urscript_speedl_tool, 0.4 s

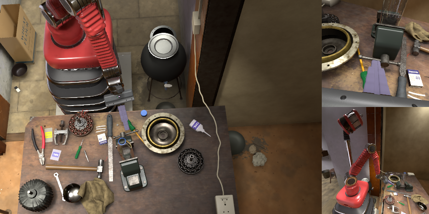R -186 1572 561, 21 60 -78, -97 0 -26, 0. Camera 2101, -2 92 39, 100 2 0

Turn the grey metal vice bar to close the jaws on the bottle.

speedl(in_tool([-0.044, 0.111, 0.008, 0.00, 0.00, 0.00]), a=5)
rq_move(255)
